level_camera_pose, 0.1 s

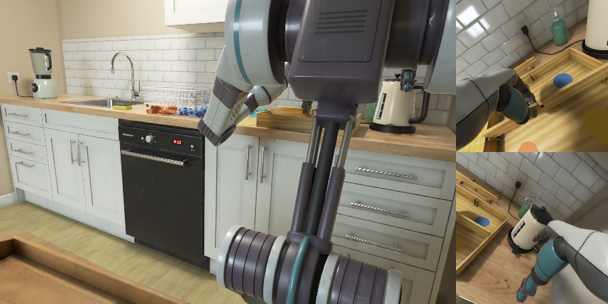R 654 24 1104, 0 100 0, 48 0 88, 119, tips 21 -14 152, 30 130 154, 6 130 155. L 359 142 1353, 4 100 -3, -48 0 -88, 2, tips 22 -46 153, 30 -68 154, 7 -69 154. Base. Camera 1128, 1 25 97, 100 -3 0
R663506526500600500548500588119t500500500i500500500m500500500 L590535588504600497452500412002t500500500i500500500m500500500 B500500500

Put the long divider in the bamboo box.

L590537588504600497452500412000t503475490i499519492m500509496
